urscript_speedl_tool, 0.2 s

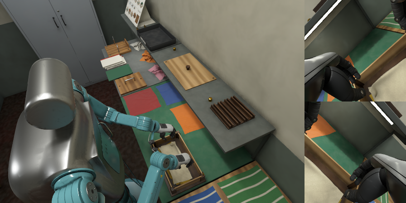R 48 912 379, 5 100 2, 93 -5 36, 23, tips 15 28 124, 21 66 125, 4 66 126. L -16 911 549, 5 100 2, -93 6 -36, 23, tips 15 -28 124, 21 -66 125, 4 -66 125. Base. Camera 1064, -9 73 68, 99 12 0

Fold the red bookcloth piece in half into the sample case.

speedl(in_tool([0.000, 0.000, 0.000, 0.00, 0.00, 0.00]), a=5) # right
rq_move(193) # right
set_thumb([0.000, 0.000, 0.000]) # right
set_index([0.000, 0.000, 0.000]) # right
set_middle([0.000, 0.000, 0.000]) # right
speedl(in_tool([0.000, 0.000, 0.000, 0.00, 0.00, 0.00]), a=5) # left
rq_move(194) # left
set_thumb([0.000, 0.000, 0.000]) # left
set_index([0.000, 0.000, 0.000]) # left
set_middle([0.000, 0.000, 0.000]) # left
set_base([0.000, 0.029, 0.00])
